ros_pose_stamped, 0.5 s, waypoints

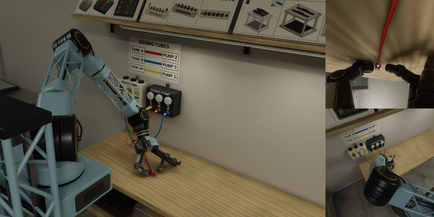R 592 -1 829, -26 -56 -79, 82 -55 12, 27, tips 0 -26 157, 30 124 158, 0 24 160, -30 122 159. Base. Camera -405 -651 1632, 79 49 -37, 54 -84 5
pose: {position: {x: 0.5915, y: -0.0006, z: 0.8295}, orientation: {x: 0.843, y: 0.427, z: -0.258, w: 0.202}}
gripper: {position: 0.0270}
thumb: {thumb_x: 0.0000, thumb_y: -0.0263, thumb_z: 0.1573}
index: {index_x: 0.0303, index_y: 0.1236, index_z: 0.1581}
middle: {middle_x: 0.0000, middle_y: 0.0240, middle_z: 0.1597}
ring: {ring_x: -0.0303, ring_y: 0.1224, ring_z: 0.1591}
base: {forward: 0.0000, left: 0.0000, turn_left: 0.000}

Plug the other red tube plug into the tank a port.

pose: {position: {x: 0.5914, y: -0.0006, z: 0.8294}, orientation: {x: 0.843, y: 0.427, z: -0.258, w: 0.203}}
gripper: {position: 0.0158}
thumb: {thumb_x: 0.0000, thumb_y: -0.0210, thumb_z: 0.1576}
index: {index_x: 0.0303, index_y: 0.1249, index_z: 0.1571}
middle: {middle_x: 0.0000, middle_y: 0.0174, middle_z: 0.1597}
ring: {ring_x: -0.0303, ring_y: 0.1244, ring_z: 0.1571}
base: {forward: 0.0001, left: 0.0000, turn_left: 0.000}
